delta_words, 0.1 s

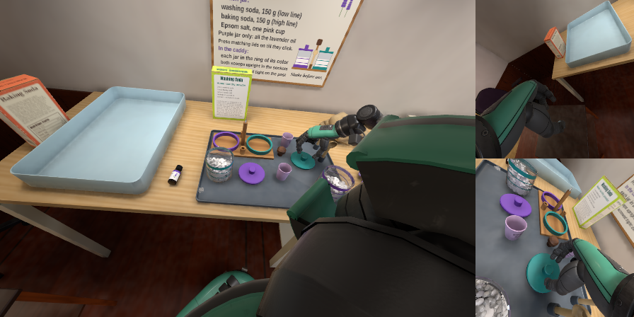R 308 436 453, 0 100 -1, -85 0 53, 42, tips 15 19 125, 24 75 126, 6 75 125, -10 41 66, -21 39 59. L -524 197 -77, 2 100 0, 45 -1 -89, 29, tips 15 -17 124, 15 -78 125, 6 -44 74, -10 -40 66, -22 -39 59. Base. Head -42 42. Camera 495, 6 73 68, 100 -8 0

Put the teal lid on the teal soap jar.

R left 1 down 18 tipaway 0 open 1t500500500i500500500m500500500r500500500l501500500 L right 0 close 1t500500500i500500500m500500500r500500500l500500500 B500500500
